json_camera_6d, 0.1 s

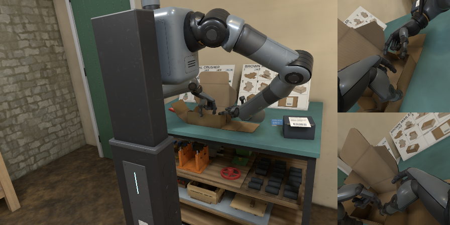R 313 0 1246, -75 16 64, 59 -24 77, 50, tips 24 -1 125, 27 88 125, 6 43 75, -13 40 66. L 215 8 1257, 0 96 28, -94 10 -33, 34, tips 17 -12 123, 27 -81 125, 6 -44 75, -13 -41 66. Base. Camera 482, -10 -95 -30
{"right": {"position": [0.313, 0.000, 1.246], "rotation": [-0.278, -0.956, -0.090, 0.595, -0.245, 0.766], "gripper": 0.050, "thumb": [0.024, -0.001, 0.125], "index": [0.027, 0.088, 0.125], "middle": [0.006, 0.043, 0.075], "ring": [-0.013, 0.040, 0.066]}, "left": {"position": [0.215, 0.008, 1.257], "rotation": [0.343, 0.262, -0.902, -0.939, 0.099, -0.328], "gripper": 0.034, "thumb": [0.017, -0.012, 0.123], "index": [0.027, -0.081, 0.125], "middle": [0.006, -0.044, 0.075], "ring": [-0.013, -0.041, 0.066]}, "base": [0.000, 0.000, 0.000]}

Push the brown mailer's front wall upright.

{"right": {"position": [0.316, 0.012, 1.248], "rotation": [-0.265, -0.963, -0.059, 0.598, -0.212, 0.773], "gripper": 0.052, "thumb": [0.020, -0.001, 0.125], "index": [0.028, 0.091, 0.124], "middle": [0.006, 0.043, 0.074], "ring": [-0.013, 0.040, 0.066]}, "left": {"position": [0.202, -0.025, 1.247], "rotation": [0.301, 0.262, -0.917, -0.954, 0.087, -0.288], "gripper": 0.034, "thumb": [0.017, -0.012, 0.123], "index": [0.027, -0.081, 0.125], "middle": [0.006, -0.044, 0.074], "ring": [-0.013, -0.041, 0.066]}, "base": [0.000, 0.000, 0.000]}
